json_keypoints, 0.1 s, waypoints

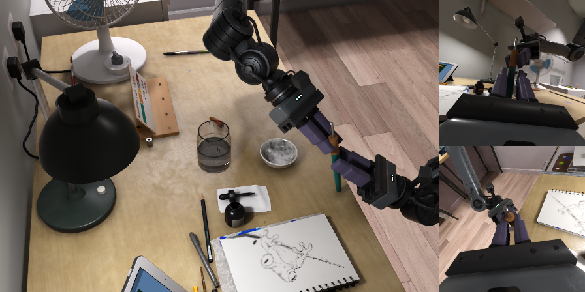R 217 71 136, -38 74 -55, 92 38 -12, 16. L 199 89 97, 69 -54 49, -62 -79 1, 23. Base. Camera 690 576 799, -30 -64 -71, -90 44 -1
{"right": {"points": [263.0, -18.6, 201.3, 200.5, 63.7, 137.7, 233.1, 77.4, 133.4]}, "left": {"points": [116.0, 153.1, 38.6, 185.1, 71.6, 97.5, 211.9, 105.8, 97.2]}, "base": [0.0, 0.0, 0.000]}

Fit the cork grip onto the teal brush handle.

{"right": {"points": [262.5, -18.2, 201.0, 207.1, 67.1, 136.6, 225.5, 74.8, 134.1]}, "left": {"points": [115.7, 153.8, 39.2, 192.1, 81.1, 97.3, 204.7, 97.2, 97.2]}, "base": [0.2, 0.5, 0.000]}
